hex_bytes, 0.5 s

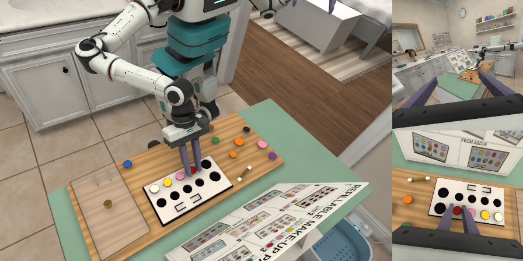R 58 664 395, 23 91 -35, -84 0 -54, 26. L 493 367 976, -28 19 -94, -96 2 29, 128. Base. Camera 706, 8 76 64, 99 -10 0

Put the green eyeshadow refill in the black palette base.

82B79172F7F980080BAD6800800800800800800000800800800
